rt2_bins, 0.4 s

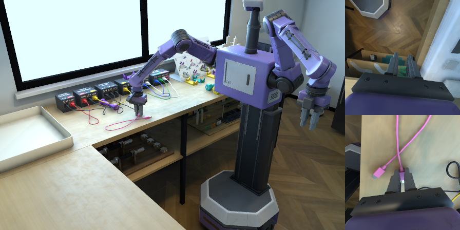R 472 -424 17, -5 -3 -100, 56 -83 0, 15. L 330 486 276, 0 0 -100, 0 100 0, 24. Base. Camera 1337 915 801, -57 -69 -45, -77 64 0

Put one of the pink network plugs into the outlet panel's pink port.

0 136 137 151 128 128 104 255 128 128 128 128 128 128 191 128 128 128
